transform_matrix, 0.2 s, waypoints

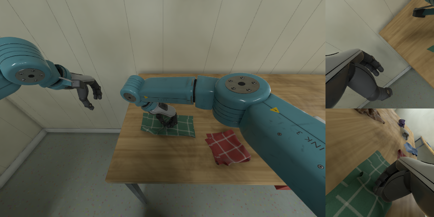R 530 -13 814, 0 0 -100, 0 -100 0, 0, tips 15 43 121, 19 57 123, 4 58 123. L 545 260 933, 0 -1 -100, -100 1 0, 43, tips 15 -18 124, 21 -76 126, 4 -76 125. Base. Head 0 45. Camera 210 0 1228, 71 0 -71, 0 -100 0
right matrix: 1.000 0.000 -0.003 0.530 0.000 -1.000 0.003 -0.013 -0.003 -0.003 -1.000 0.814; gripper: 0.000; thumb: 0.015 0.043 0.121; index: 0.019 0.057 0.123; middle: 0.004 0.058 0.123
left matrix: -0.014 -1.000 -0.002 0.545 -1.000 0.014 -0.009 0.260 0.009 0.002 -1.000 0.933; gripper: 0.043; thumb: 0.015 -0.018 0.124; index: 0.021 -0.076 0.126; middle: 0.004 -0.076 0.125
base: 0.000 0.000 0.000
head: 0.000 0.784

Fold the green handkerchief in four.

right matrix: 1.000 -0.001 -0.003 0.530 -0.001 -1.000 0.003 -0.012 -0.003 -0.003 -1.000 0.813; thumb: 0.020 0.070 0.107; index: 0.020 0.038 0.115; middle: 0.005 0.049 0.120
left gripper: 0.044
